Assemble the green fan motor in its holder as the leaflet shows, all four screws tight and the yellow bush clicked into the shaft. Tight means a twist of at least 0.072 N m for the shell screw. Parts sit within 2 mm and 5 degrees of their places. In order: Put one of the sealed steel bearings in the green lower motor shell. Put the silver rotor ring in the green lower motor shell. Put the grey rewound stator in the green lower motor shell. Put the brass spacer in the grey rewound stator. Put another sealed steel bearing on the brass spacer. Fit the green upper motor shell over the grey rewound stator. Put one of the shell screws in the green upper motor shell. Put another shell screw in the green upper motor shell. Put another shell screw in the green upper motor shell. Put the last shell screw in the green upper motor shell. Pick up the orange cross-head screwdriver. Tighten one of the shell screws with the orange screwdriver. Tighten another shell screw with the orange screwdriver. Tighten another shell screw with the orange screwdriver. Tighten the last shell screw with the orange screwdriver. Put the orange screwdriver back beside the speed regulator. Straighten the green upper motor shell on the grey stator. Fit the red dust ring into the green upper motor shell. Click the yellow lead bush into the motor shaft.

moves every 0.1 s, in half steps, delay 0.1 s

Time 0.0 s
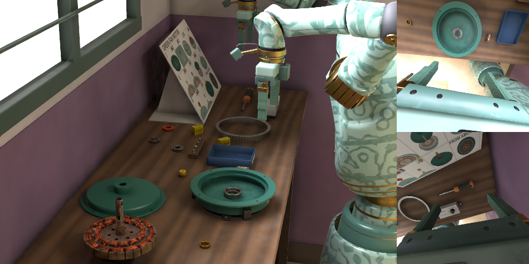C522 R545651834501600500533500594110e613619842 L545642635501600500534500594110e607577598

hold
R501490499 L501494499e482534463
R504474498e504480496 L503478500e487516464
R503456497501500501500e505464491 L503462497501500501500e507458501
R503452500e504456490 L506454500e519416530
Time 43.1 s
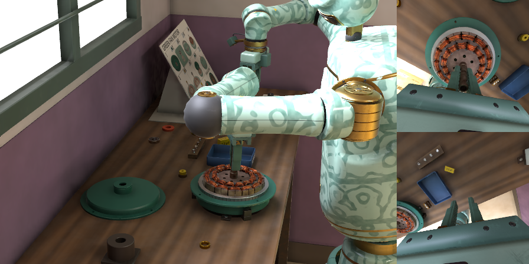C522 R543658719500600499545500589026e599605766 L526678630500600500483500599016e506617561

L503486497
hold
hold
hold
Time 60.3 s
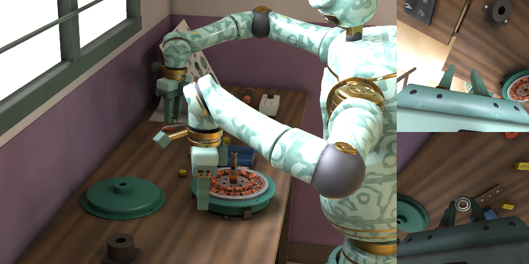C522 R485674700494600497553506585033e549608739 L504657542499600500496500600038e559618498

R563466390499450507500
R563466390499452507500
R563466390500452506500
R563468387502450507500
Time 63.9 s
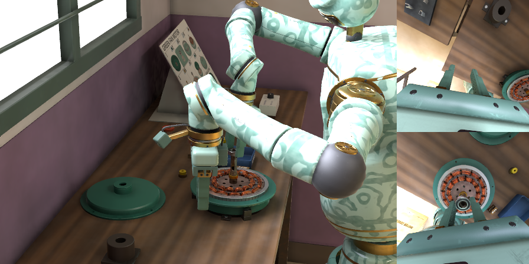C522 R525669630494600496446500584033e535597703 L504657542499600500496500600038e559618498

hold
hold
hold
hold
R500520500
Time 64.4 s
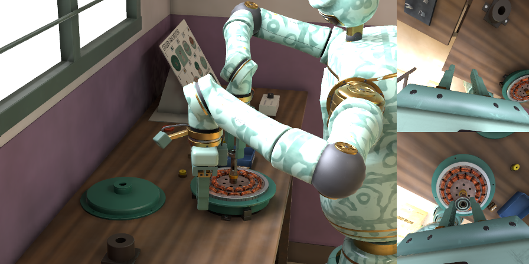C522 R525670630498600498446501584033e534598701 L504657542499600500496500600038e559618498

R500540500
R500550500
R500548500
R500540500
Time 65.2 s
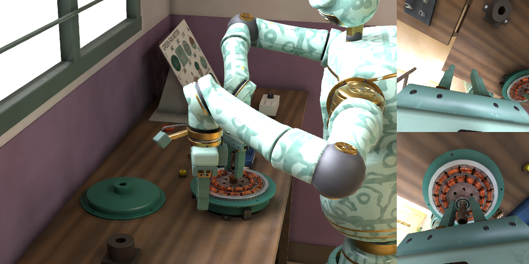C522 R525683630499600498446501584033e532606699 L504657542499600500496500600038e559618498

hold
R500500500500500500516 L482506535500500500503
R500496500 L462510573500500500508
R500474500 L446514602
R501448501 L439516617500500500504
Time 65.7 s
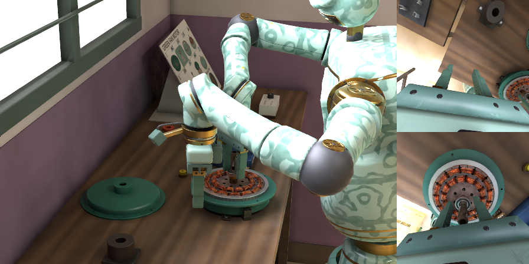C522 R525683630499600498446500584049e532605699 L500658549499600500496500600046e552617500

R503426500 L439516623
R503420500 L438518624501500501505
R501436501 L436518623
R503456511501504499500 L437516626500500503504
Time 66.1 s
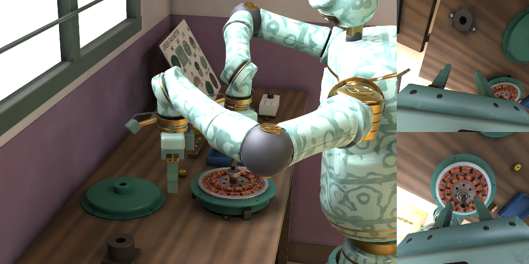C522 R525669630498600498446500584049e535597700 L487662574501600499496501600055e528616516

R514472563501518499500 L437516626
R528480619500534500500 L437516626500500503505
R534486640499544499500 L438516627
R532488633500548497500 L437518626502502504506
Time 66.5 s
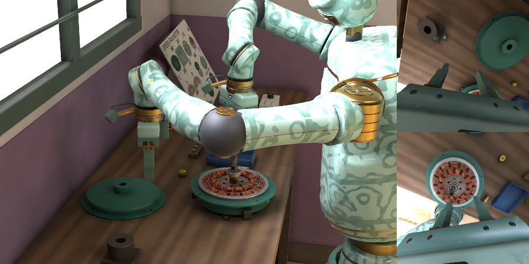C522 R527662642498600499457500590049e539592713 L472666599501600499495501600064e512616540

R530492623501546499500 L439522620
R530494623501544499500 L443524612
R530494626501542499500 L457526588
R530494626501542499500 L471524557
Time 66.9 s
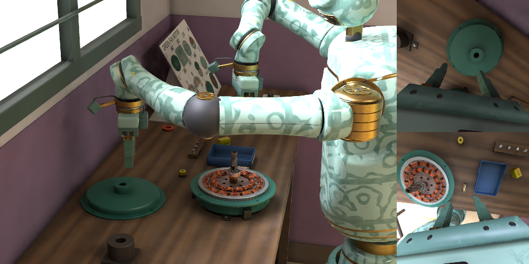C522 R533660669498600499488501599049e554592738 L459671624501600499496501600070e505619569

R531492624503544497500 L483516528
R531492624503544497500 L494506510
R530494623501542499500
R531494621501540499500
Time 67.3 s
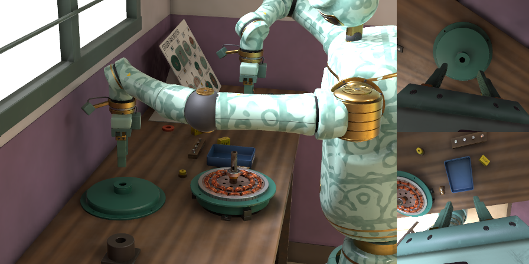C522 R538659695499600499519501598049e576596757 L455675632500600500496500600070e505622580

R526496606501536499500
R522496584503530497500
R513498546503516497500
hold
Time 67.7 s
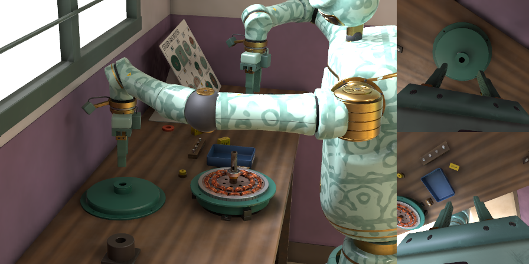C522 R543658717500600499543502590049e597604766 L455675632499600500496500600070e505622580

R500500503
hold
hold
hold
L500518494501498496500
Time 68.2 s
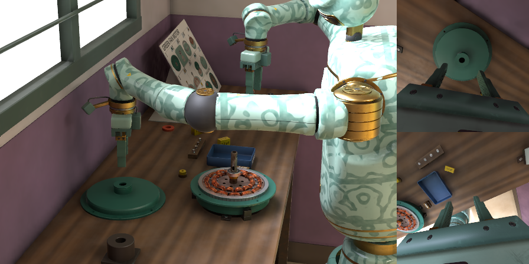C522 R543658719500600499545500589049e599604766 L455675632499600500496500600070e505622580

L498540493502498494500
L498558496
L501566499501500499500
L503558500
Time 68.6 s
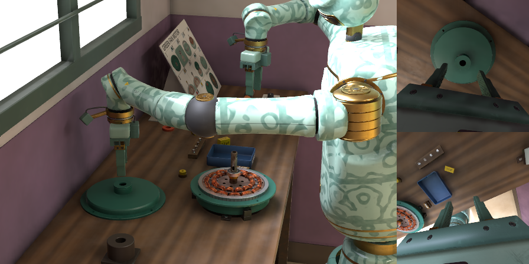C522 R543658719500600500545500589049e599604766 L454682631502600501495499600070e506626581

L501544501
L501534501
L503526500
L501514499
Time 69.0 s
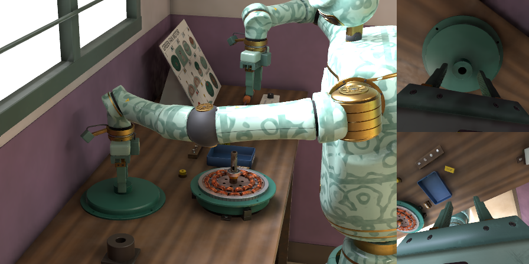C522 R543658719500600500545500589049e598604766 L454693631502600501495499600070e506631582

L500506500
hold
hold
L501498499500500500465
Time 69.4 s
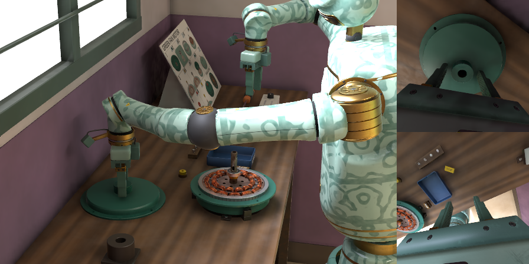C522 R543658719500600500545500589049e598604766 L454695631502600501495499600070e507633582

hold
hold
hold
hold
hold
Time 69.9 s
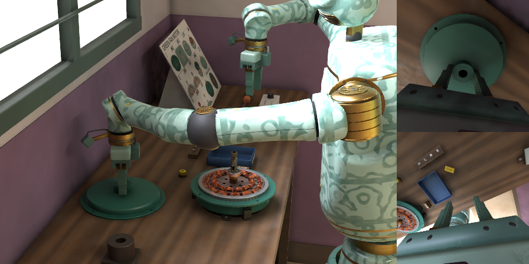C522 R543658719500600500545500589049e598604766 L454695631502600501495499600047e507633582

L501478501
L504454501
L522426509501500501500e492458476
L544414520501502501500e491450471
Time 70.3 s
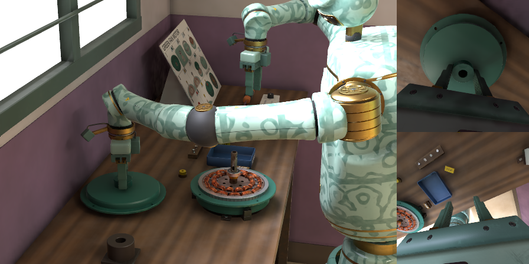C522 R543658719500600500545500589049e598604766 L455689631502600501495499600047e506631581

L563414529500508500500
L574426534500512500500
L580434536499514501500
L586442539500516500500
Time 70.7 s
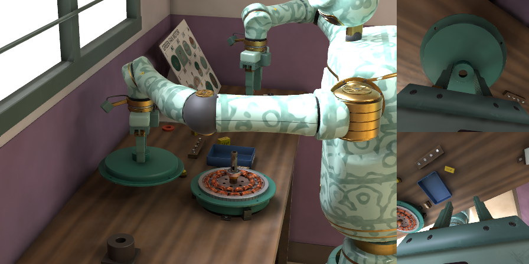C522 R543658719500600499545500589049e599604766 L468673638501600501501499600047e505621576

L590446543499516499500
L590452543499514499500
L592452544500514500500
L593454543500514500500
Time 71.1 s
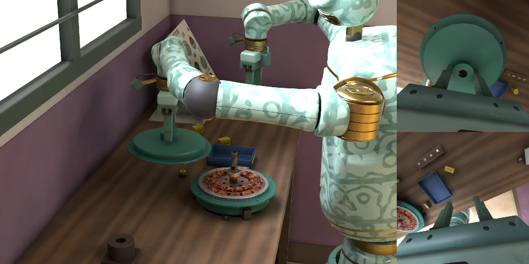C522 R543658719500600500545500589049e598604766 L487663647501600500512500599047e505613577

L592454541500514500500
L589456542499514501500
L577460537500512500500
L563468529500510500500
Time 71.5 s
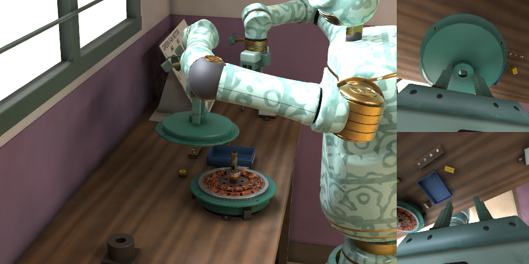C522 R543658719500600500545500589049e598604766 L505654656500600499521501598047e507604583

L535480515
hold
hold
hold
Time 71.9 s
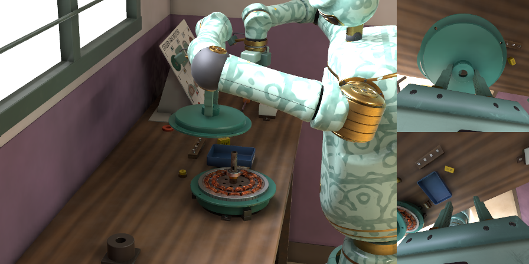C522 R543658719500600500545500589049e598604766 L511651658501600499524501597047e509600587

B498503500
B491510500
L503496497 B483520501
B475529501
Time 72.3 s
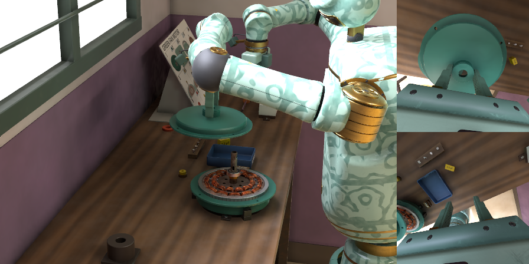C522 R545658717501600499545500589049e600604764 L512652656501600499524501597047e510600585

B470535501
B468536501
B470534501
B475530501
